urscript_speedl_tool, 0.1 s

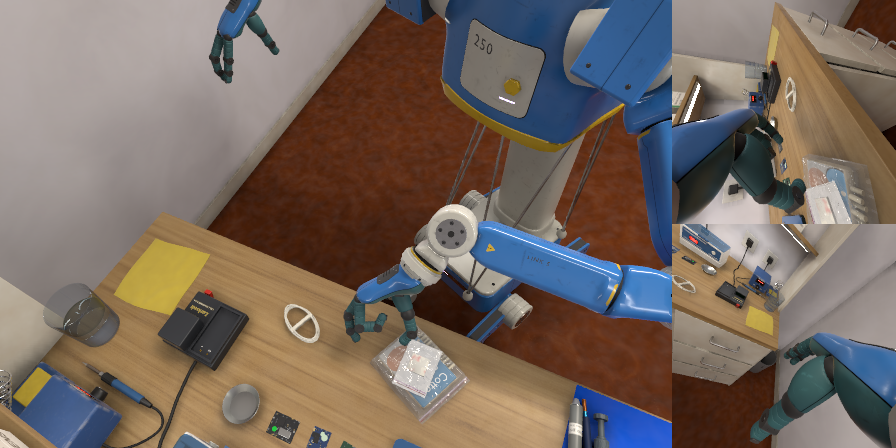R -253 522 806, 0 100 0, -80 0 -61, 96, tips 15 -12 123, 21 106 124, 4 106 125. L -34 715 284, -10 79 -61, 99 4 -11, 41, tips 15 -9 118, 15 -86 119, 6 -43 74. Base. Camera 769, -12 80 59, 99 15 0

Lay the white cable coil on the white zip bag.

speedl(in_tool([0.000, 0.000, 0.000, 0.00, 0.00, 0.00]), a=5) # right
rq_move(0) # right
set_thumb([0.000, 0.000, 0.000]) # right
set_index([0.000, 0.000, 0.000]) # right
set_middle([0.000, 0.000, 0.000]) # right
speedl(in_tool([0.045, -0.113, -0.016, -0.38, 0.23, -0.55]), a=5) # left
rq_move(144) # left
set_thumb([0.000, 0.000, 0.000]) # left
set_index([0.000, 0.000, 0.000]) # left
set_middle([0.000, 0.000, 0.000]) # left
set_base([0.000, 0.000, 0.00])
